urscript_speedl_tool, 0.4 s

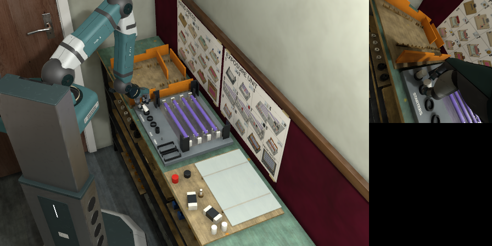R -185 1343 1550, 10 99 -3, 57 -3 82, 6, tips 15 32 124, 15 63 126, 7 44 64. Base. Camera 2225, 0 68 73, 100 0 0

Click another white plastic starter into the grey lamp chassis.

speedl(in_tool([-0.009, 0.000, -0.012, -0.12, 0.32, 0.48]), a=5)
rq_move(255)
set_thumb([0.000, 0.000, 0.000])
set_index([0.000, 0.000, 0.000])
set_middle([0.000, 0.003, -0.001])
set_base([0.000, 0.000, 0.000])
